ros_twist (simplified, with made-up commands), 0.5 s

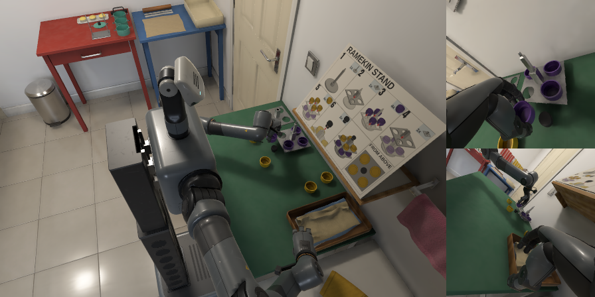R 377 -292 97, 21 18 -96, 39 89 25, 58, tips 17 10 124, 27 84 125, 6 84 124, -16 84 121. L 515 249 83, 1 1 -100, -78 -62 -1, 46, tips 17 -16 124, 26 -78 125, 6 -78 124, -15 -72 121. Base. Camera 5 -607 1148, 18 62 -77, 95 -30 -1

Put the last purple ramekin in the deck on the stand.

right_twist: {linear: {x: 0.000, y: 0.000, z: 0.000}, angular: {x: 0.00, y: 0.00, z: 0.00}}
right_gripper: {position: 0.058}
right_thumb: {thumb_x: 0.000, thumb_y: 0.000, thumb_z: 0.000}
right_index: {index_x: 0.000, index_y: 0.000, index_z: 0.000}
right_middle: {middle_x: 0.000, middle_y: 0.000, middle_z: 0.000}
right_ring: {ring_x: 0.000, ring_y: 0.000, ring_z: 0.000}
left_twist: {linear: {x: 0.117, y: 0.048, z: -0.013}, angular: {x: 0.00, y: 0.00, z: 0.13}}
left_gripper: {position: 0.031}
left_thumb: {thumb_x: 0.001, thumb_y: 0.003, thumb_z: 0.001}
left_index: {index_x: 0.000, index_y: 0.000, index_z: 0.000}
left_middle: {middle_x: 0.000, middle_y: 0.002, middle_z: 0.001}
left_ring: {ring_x: 0.000, ring_y: 0.000, ring_z: 0.000}
cmd_vel: {linear: {x: 0.000, y: 0.000}, angular: {z: 0.000}}
